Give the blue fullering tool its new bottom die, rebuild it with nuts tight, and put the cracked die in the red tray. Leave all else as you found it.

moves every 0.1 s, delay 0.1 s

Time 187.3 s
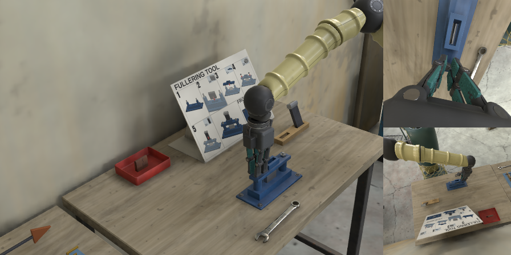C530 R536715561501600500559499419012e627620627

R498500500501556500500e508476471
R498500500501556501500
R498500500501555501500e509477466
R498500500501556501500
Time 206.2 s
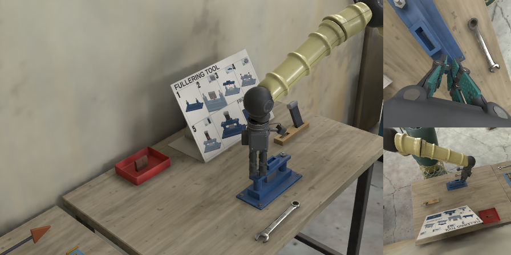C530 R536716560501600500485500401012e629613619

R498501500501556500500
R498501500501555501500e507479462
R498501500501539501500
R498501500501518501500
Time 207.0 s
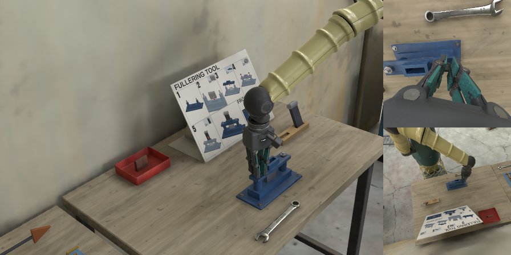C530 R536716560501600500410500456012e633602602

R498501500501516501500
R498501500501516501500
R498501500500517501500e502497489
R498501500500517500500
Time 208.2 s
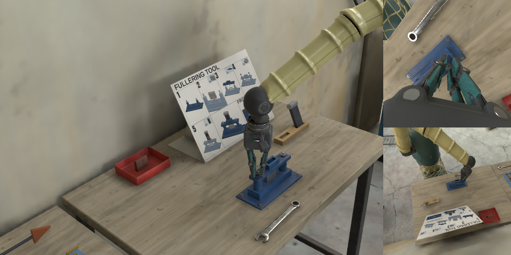C530 R536716560501600500402501522012e635597587

R498501500501517501500e501498488
R498501500500517500500
R498501501500516500500
R498501501500516501500
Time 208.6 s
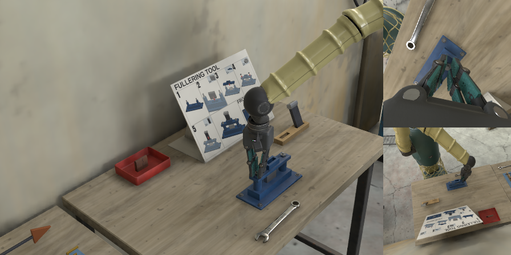C530 R536716560501600500411501546012e636596581

R498501500501517501500
R498501500501517501500e501499492
R498501500501517501500e500500502
R498501501500516501500
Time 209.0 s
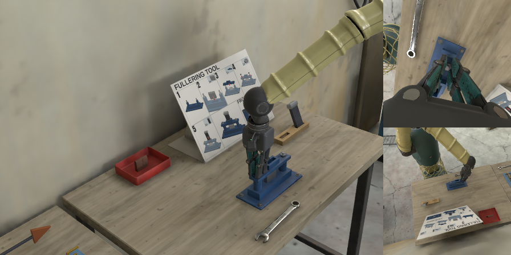C530 R536716560501600500423500563012e636596577

R498501501500516501500e500500500
R498501501500516501500e499501504
R498501501500511501500
hold
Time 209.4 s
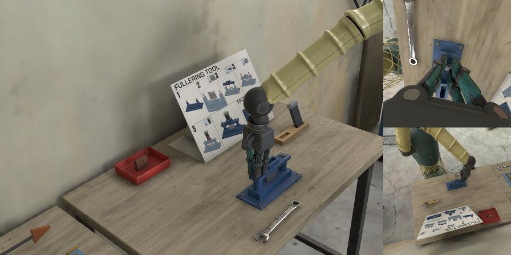C530 R536716560501600500440500580012e636596578

hold
R500500500500500500500
hold
hold
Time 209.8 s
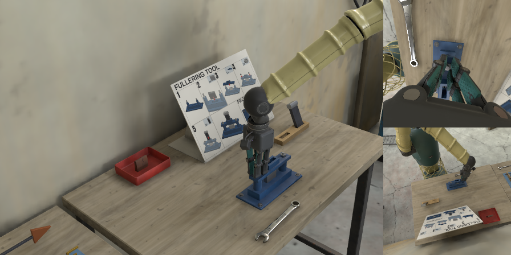C530 R536716560501600500441500581012e636596578

hold
R499501500500481500514
R498501501500461500500e495506532
R499501501500453500500
R500499501499452500500e495510540
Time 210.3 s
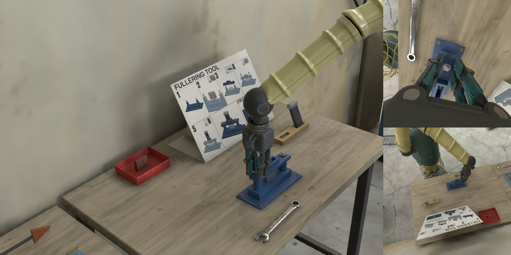C530 R535716561500600500416500554027e635598588

R500499499499452500500
R500500500500452500500e494514538
R500500500500451500500
R500500499500451500500e493517535
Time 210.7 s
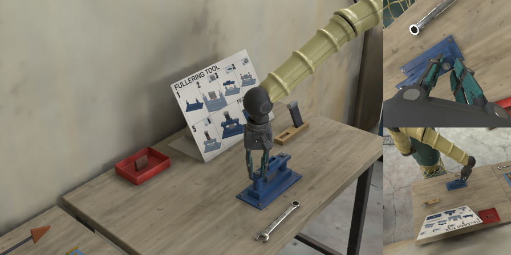C530 R535716561500600500401500484027e632604605

R500500499500452500500
R500500500500453500500e493520530
R500500500500452500500
R500500500500455500500
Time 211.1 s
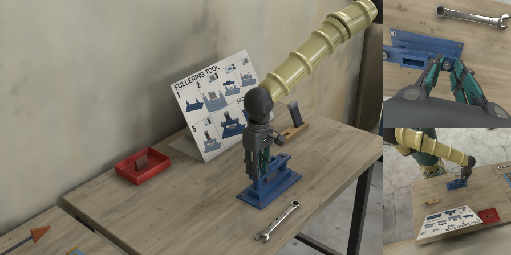C530 R535716561500600501437500422027e630612618

R500500499500472500500e495513516
hold
hold
R500500500500500499480
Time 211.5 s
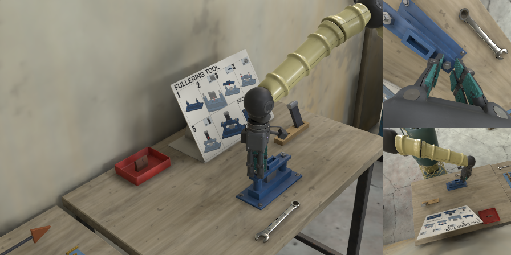C530 R535716561500600500467500406027e629615622

hold
hold
hold
hold
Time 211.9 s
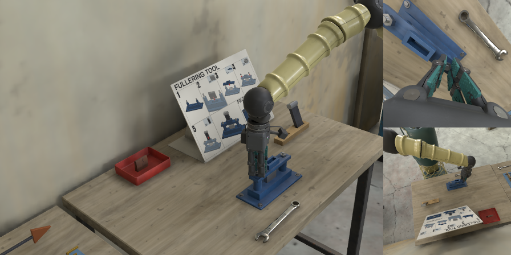C530 R536716560501600500467501406013e628615622

hold
R498500500500511501500
R498500500500521501500
R498500500500524501500
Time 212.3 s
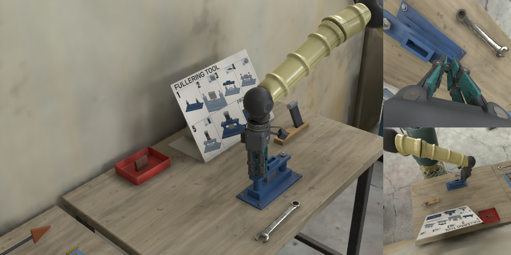C530 R536716560501600500454501411012e629613620

R498500500500525501500e504489487
R498500500500525501500
R498500500501525501500
R498500500501525501500e504490485
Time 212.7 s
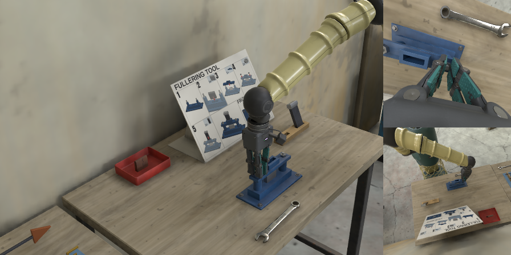C530 R536716561501600500428500430012e630610616

R498500500501525501500
R498500500500524501500
R498500500500524501500
R498500500500525501500e504491483
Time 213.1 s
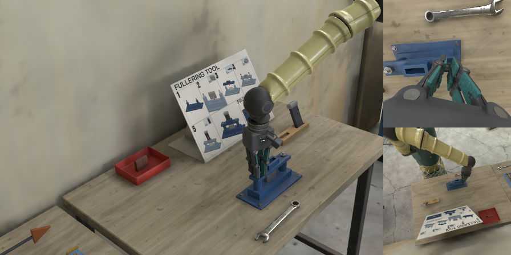C530 R536716560501600500407501464012e632605607

R498500500501525501500
R498500500501525500500
R498500500501525500500e503492483
R498500500501525501500
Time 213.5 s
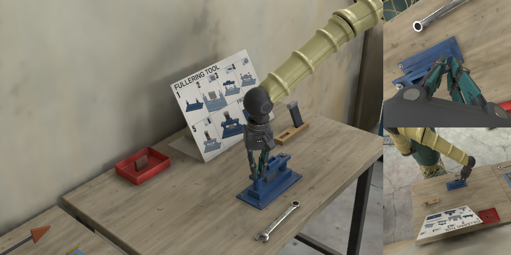C530 R536716560501600500400501500012e633602600

R498500500500525501500
R498500500500525501500
R498500500501525501500e504494481
R498500500501525501500
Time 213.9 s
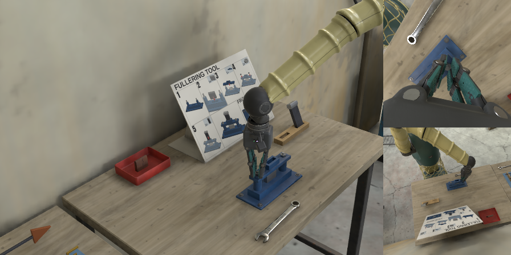C530 R536716560501600500405501531012e634599594

R498500501500525501500
R498500501500525501500
R498500501501524501500
R498500501501525501500e503496479
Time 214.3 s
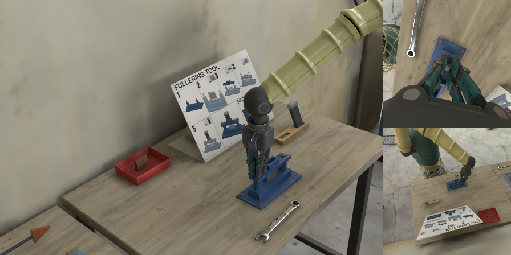C530 R536716560501600499425501566012e636597584

R498500501501524501500
R498500501501515500500
hold
hold
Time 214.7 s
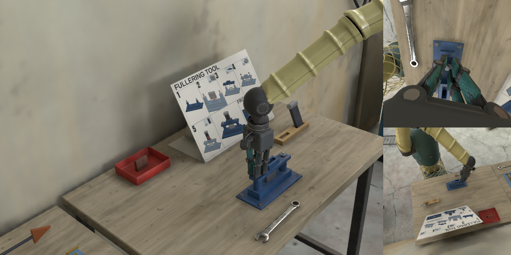C530 R536716560501600500442501581012e636596579

R500500500500500500500
hold
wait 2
R499500500500478501514
R499500500500455501513e496506536
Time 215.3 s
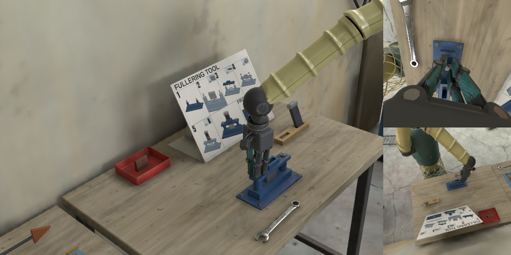C530 R536716560501600500432500573013e636596581

R498500501500446501500
R499500501500445500500e493513545
R500499499500445500500
R500499499499445500500e493517542
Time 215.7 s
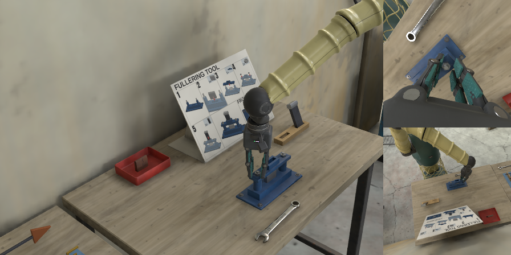C530 R535716560500600501401500511026e634600595

R500500500499446499500
R500500500500446500500e492521537
R500500499500446500500
R501500500500446500500e492524533
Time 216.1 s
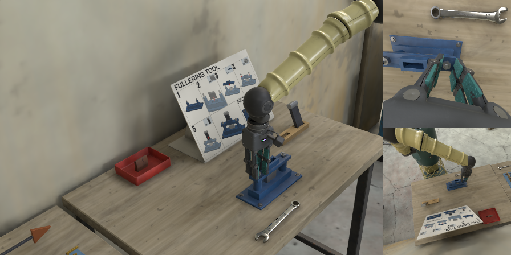C530 R535716560500600500431500428025e630610615

R500500500500445500500
R500501500500445500500e491525528
R500500499500446500500
R500500499500446500500e492525523
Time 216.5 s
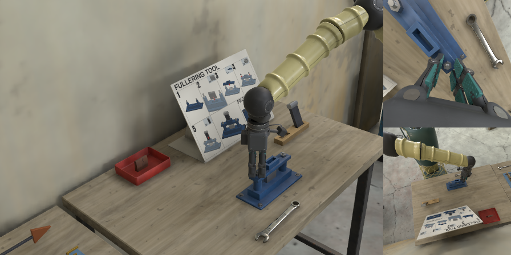C530 R535716561500600500506500400026e627620627

R500500500500445500500
R500500500500446500500e492525519
R500500499500446500500
R500500500500446500500e493524516
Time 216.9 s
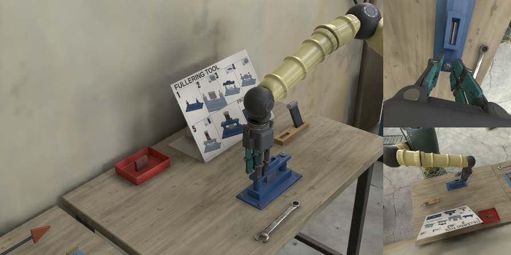C530 R535716560500600500577500436026e624630636

R500500500500446500500
R500501500500445500500e493523512
R500500499500445500500e493523511
R500500500500446500500e494522510
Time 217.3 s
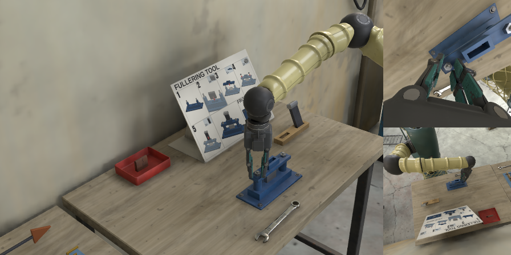C530 R535716560500600500599500513025e622640642

R500500500500446500500
R500501500500445500500e495520508
R500500499500446500500e494520507
R500501500500450500500e495518506
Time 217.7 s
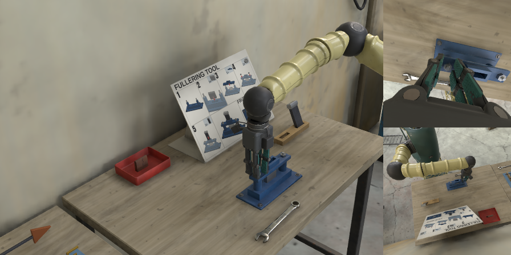C530 R535716561500600500559500581026e620649645

R501500500500468500500
R501500500500488500500
hold
R500500499500500500481
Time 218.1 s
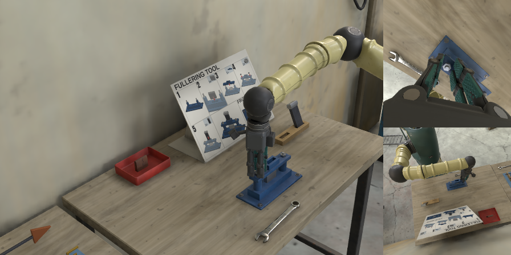C530 R535716561500600500533500594025e619651646

hold
hold
hold
hold
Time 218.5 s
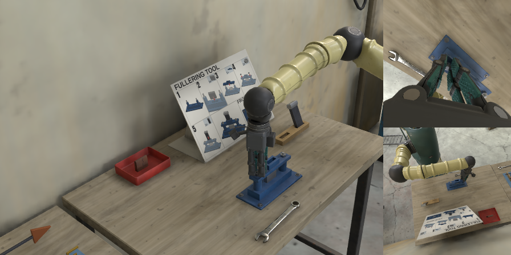C530 R536716561501600500533500594012e619651646

hold
R498500500500511501500
R498500500500522501500e501494498
R498500500500525501500
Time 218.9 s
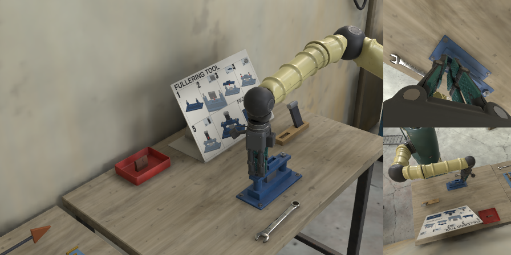C530 R536716561501600500547500588012e619650646

R498500500500525500500
R498500500500526500500e502492496
R499500499500526500500
R499501499501526500500e501493496
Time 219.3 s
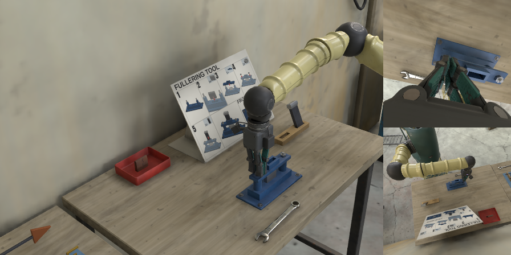C530 R535716561501600500576500565003e620646644

R499501500501526500500
R499501500500526501500
R500500500500499500500e500500500
hold
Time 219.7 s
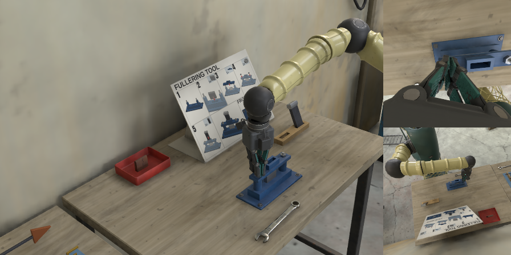C530 R535716560500600500589500545003e621644643

hold
hold
hold
R500500500500500500524
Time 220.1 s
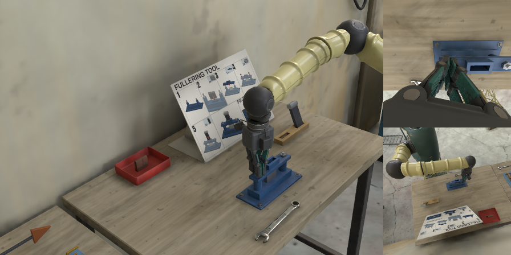C530 R535716560501600500587499550003e621644643

hold
hold
hold
hold
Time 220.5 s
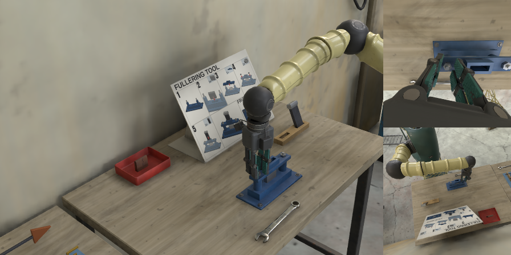C530 R535716561501600500587499550027e621645644

hold
R500500500500497500500
R500501500500493500500
R500502500500490501500
R500502500500489501500
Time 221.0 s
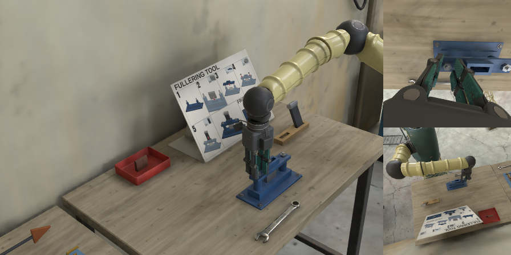C530 R535716561501600500584499554027e621645644

R500502500500490500500
R500502500500493500500e499506503
R500501500500496500500
hold
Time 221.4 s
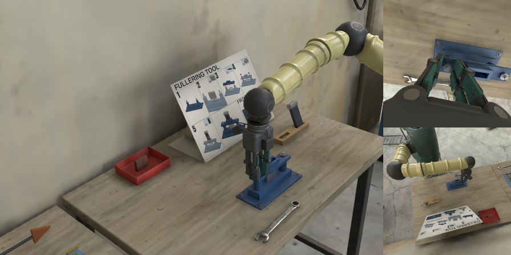C530 R535717561500600500575500566027e620647645

hold
R500499499500500500480
hold
R500500500
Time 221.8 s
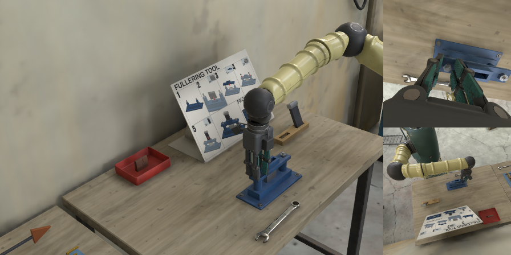C530 R535717561500600500575500566018e620647645

R499500500
hold
hold
R499500500500511501500
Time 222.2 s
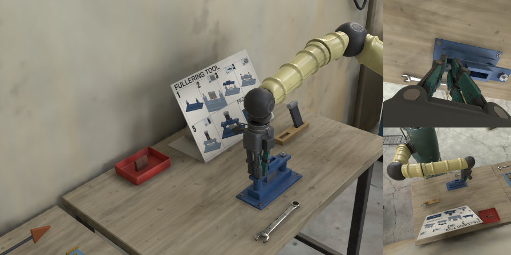C530 R536717561501600500575500566012e620647645

R499500500500521501500e502493497
R499500500500525500500
R499500500500526500500
R499500500500526500500e502490496
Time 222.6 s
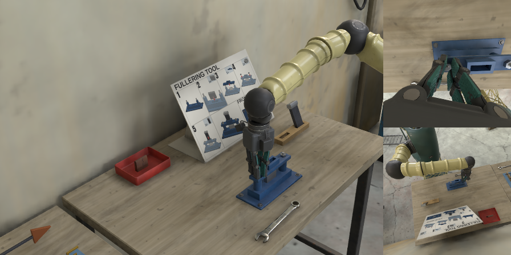C530 R536717561500600500593500537012e621643643

R499500500501526500500
R499500500501526500500e502491495
R499500500500526500500
R499500500500525501500
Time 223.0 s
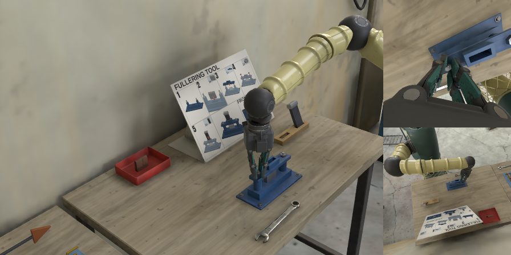C530 R536717561500600500600500500012e622640641

R499500500501525501500e502490494
R499500500500526500500
R499500500500526500500
R499500500500526500500e503489493
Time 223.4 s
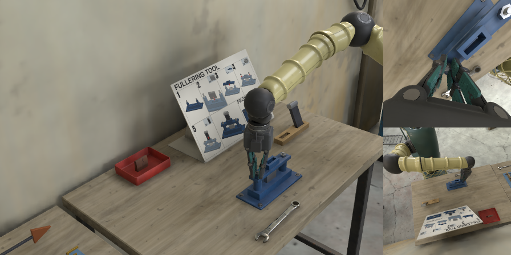C530 R536717561500600500593500463012e623635639

R499500500500526500500
R499500500500525500500e502490493
R499500500501525500500
R499500500501526500500e502489492
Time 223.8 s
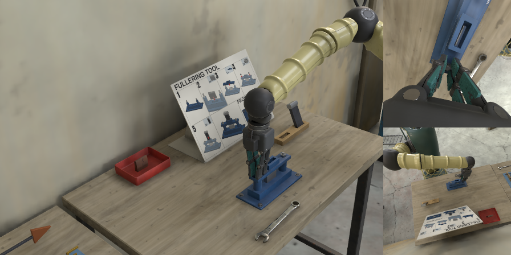C530 R536717561500600500573500431012e624630636

R499500500500526500500
R499500500500526501500
R499500500500526501500e503489491
R499500500501525500500
